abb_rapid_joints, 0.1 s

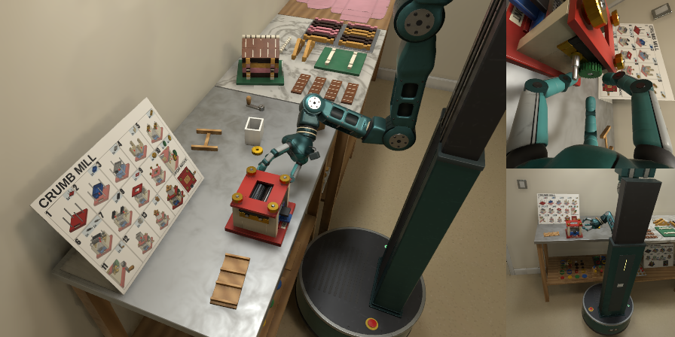R joints -9 -13 121 53 -100 -1, 358 234 942, 51 79 -33, 78 -27 56, 45, tips 0 -32 153, 26 15 152, -27 15 153. Torso joints 717. Base. Camera 89 965 1700, 28 -67 -69, -92 -39 0
MoveAbsJ [-8.5,-13.0,120.9,53.4,-100.5,-1.4], vmax, fine, tool0;
g_MoveTo 45.0;
Set_thumb [0.0,-31.7,152.7];
Set_index [25.9,14.9,152.3];
Set_middle [-26.6,15.4,152.6];
Set_torso [717.1];
Set_base [0.0,0.0,0.0];

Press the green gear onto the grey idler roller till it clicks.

MoveAbsJ [-9.0,-13.1,121.0,53.3,-100.1,-1.1], vmax, fine, tool0;
Set_thumb [0.0,-30.9,152.4];
Set_index [26.0,15.4,152.3];
Set_middle [-26.4,14.9,152.5];
